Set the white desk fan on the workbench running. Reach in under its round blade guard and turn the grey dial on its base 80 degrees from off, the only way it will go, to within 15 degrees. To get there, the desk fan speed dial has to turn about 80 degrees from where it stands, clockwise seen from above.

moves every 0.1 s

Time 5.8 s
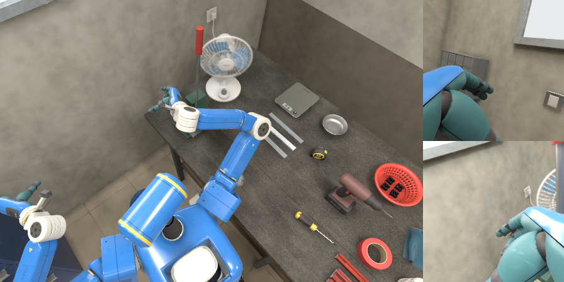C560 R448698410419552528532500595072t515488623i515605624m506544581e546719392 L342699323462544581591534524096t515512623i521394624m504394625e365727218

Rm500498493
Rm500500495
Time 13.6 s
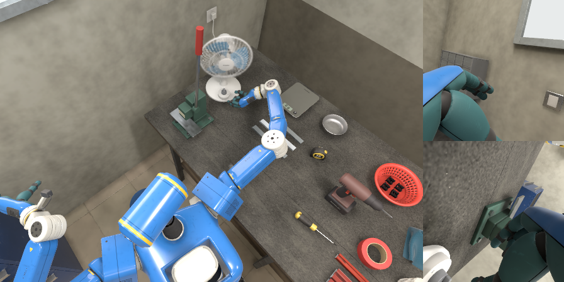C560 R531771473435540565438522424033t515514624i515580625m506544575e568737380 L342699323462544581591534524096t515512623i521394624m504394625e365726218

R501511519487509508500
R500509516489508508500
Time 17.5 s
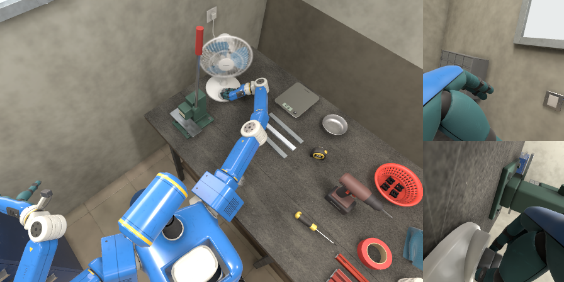C560 R520784492438544565427500431013t515526624i515564625m506544569e550749401 L342699323462544581591534524096t515512623i521394624m504394625e365727218

Rt504538483i508460479m500500497e504507499
Rt504537484i508461480m500500497
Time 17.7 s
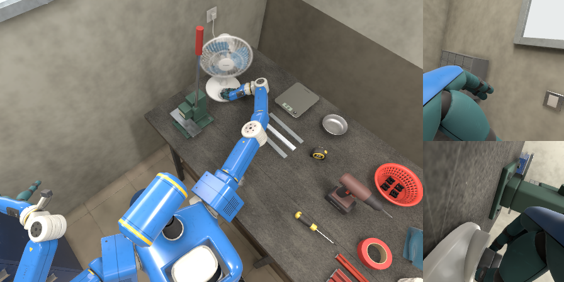C560 R520784492438544565427500431013t515526624i515564625m506544567e550750401 L342699323462544581591534524096t515512623i521394624m504394625e365727218

Re504508499
Rt504536485i507462481m500500497
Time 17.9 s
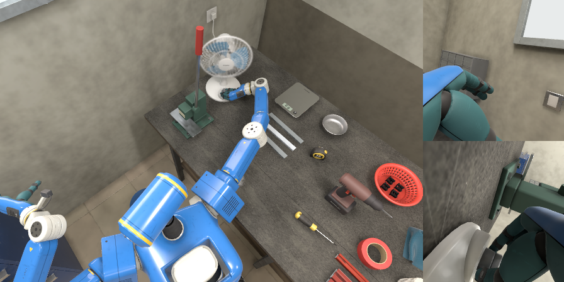C560 R520784492438544565427500431013t515526624i515564625m506544565e551752400 L342699323462544581591534524096t515512623i521394624m504394625e365727219

Re503508500
Rt504534486i507463482m500501498 Le501498499
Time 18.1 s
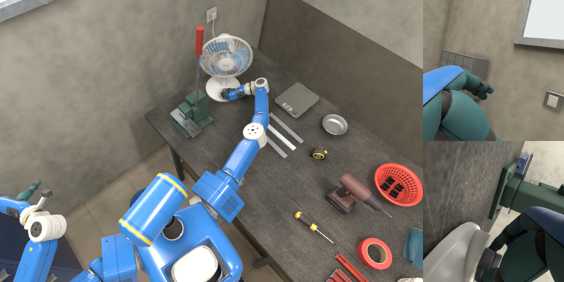C560 R520783492438544565427500431013t515526624i516564625m506544563e551753400 L342699323462544581591534524096t515512623i521394624m504394625e365727219

Ri507464482e503508500
R500498498501503500500t503533487i506465483
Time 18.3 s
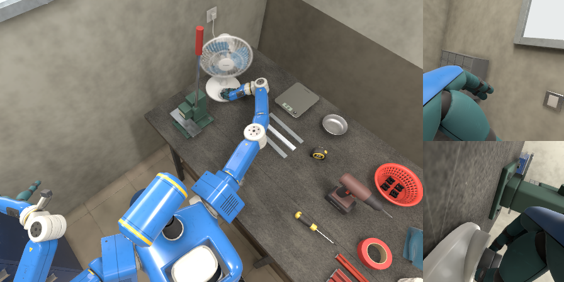C560 R520784492438544565427499432013t515526624i515564625m506545563e552755400 L342699323462544581591534524096t515512623i521394624m504394625e365727218

R500498498501508500500
R499497498500513500500
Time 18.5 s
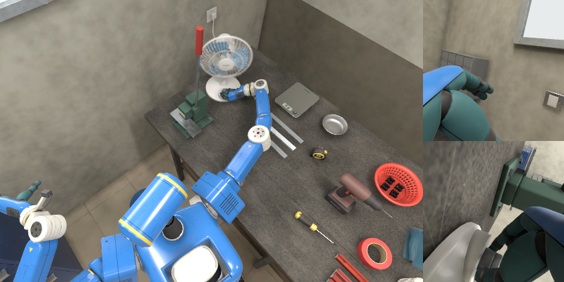C560 R520783492443544570422500437013t515526624i516564625m506545563e556753397 L342699323462544581591534524096t515512623i521394624m504394625e365727219

R498497497500517500500
R498498497501520500500
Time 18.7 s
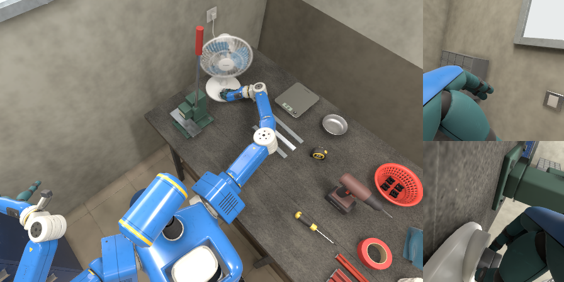C560 R520783492450544575417500445013t515526624i516564625m506545563e562749391 L342699323462544581591534524096t515512623i521394624m504394625e365727219

R498498497501520500500t503532487i506466484
R497498497500520500500
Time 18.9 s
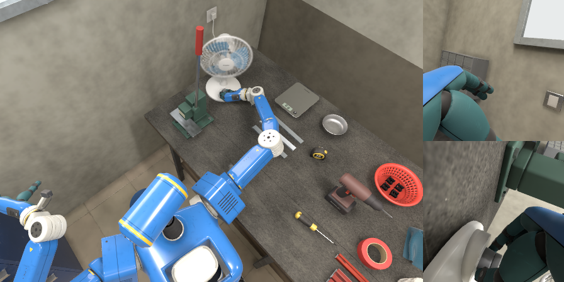C560 R520784492465544583408500461013t515526624i515564625m506545563e566744385 L342699323462544581591534524096t515512623i521394624m504394625e365727219

R497498497500520500500
R497498497500520500500t503532488
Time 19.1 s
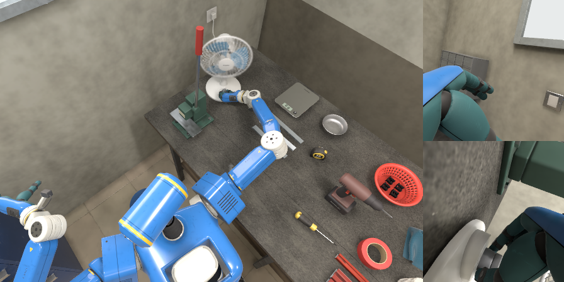C560 R519784492475544586404500472014t515526624i515564625m506545563e568740381 L342699323462544581591534524096t515512623i521394624m504394625e365727219

R497497497500520500500
R497498497500519500500
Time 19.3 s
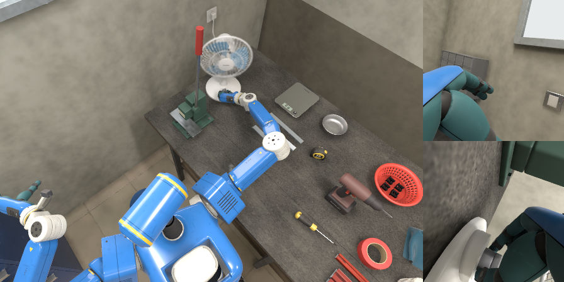C560 R519784492491544589401500490014t515526624i515564625m506545563e569737378 L342699323462544581591534524096t515512623i521394624m504394625e365727219

R497498497500519501500
R497498497500519500500
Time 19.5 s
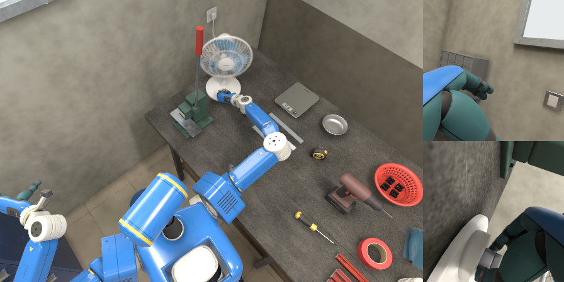C560 R519784492504544590400500504014t515526624i515564625m506545563e569735376 L342699323462544581591534524096t515512623i521394624m504394625e365727219

R497497498500519500500
R497497498501519500500
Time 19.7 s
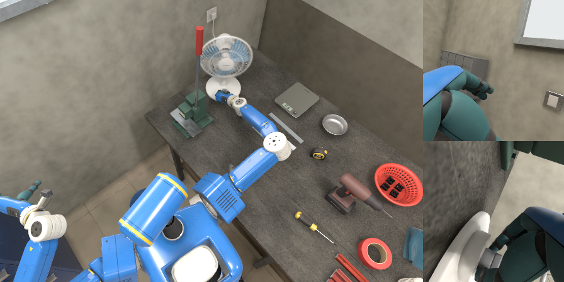C560 R519784492516544588402500518014t515526624i515564625m506545563e569734376 L342699323462544581591534524096t515512623i521394624m504394625e365727219

R497497498500518500500
R497497498500518500500
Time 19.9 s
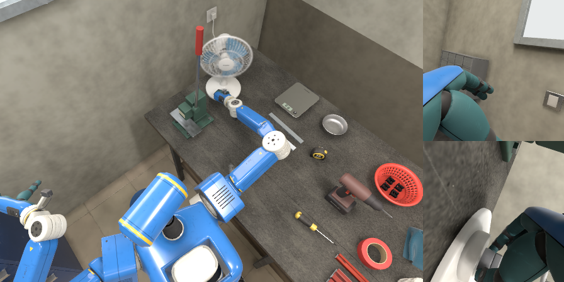C560 R519784492525544586404500528014t515526624i515564625m506545563e568733376 L342699323462544581591534524096t515512623i521394624m504394625e365727219

R497497498500519500500
R497497499500518500500
